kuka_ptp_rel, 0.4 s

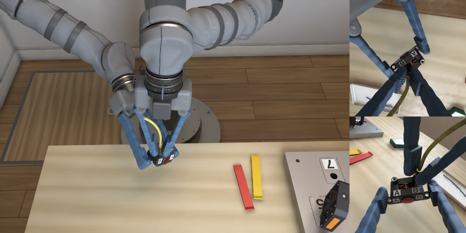R joints 81 20 -119 93 1 -49 93, 677 42 78, 80 47 -37, 60 -62 51, 72. L joints 64 6 -46 65 84 -123 84, 686 50 126, 20 -7 -98, -2 100 -7, 6. Camera 1055 113 698, -62 -5 -78, -6 100 -2

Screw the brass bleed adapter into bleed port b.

R: GRIP(62.2)
L: PTP_REL {A1 0.62, A2 0.83, A3 -1.80, A4 0.44, A5 0.88, A6 1.22, A7 -46.07}
L: GRIP(0.0)
